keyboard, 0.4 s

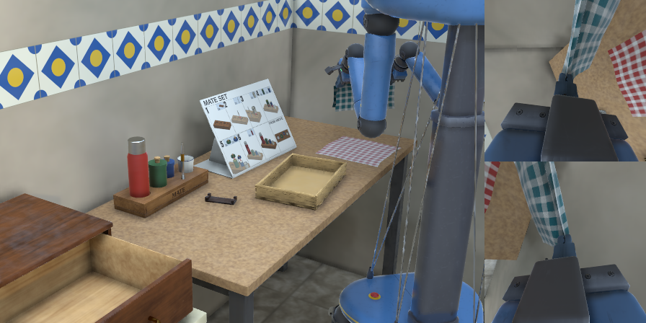R 616 627 2564, -14 71 69, -13 -70 70, 2. L 404 628 2524, -14 71 69, 13 71 -70, 2. Base. Camera 866, 0 36 93, 100 0 0

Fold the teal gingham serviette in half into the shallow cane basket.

R> x2 B -24 5 5.6
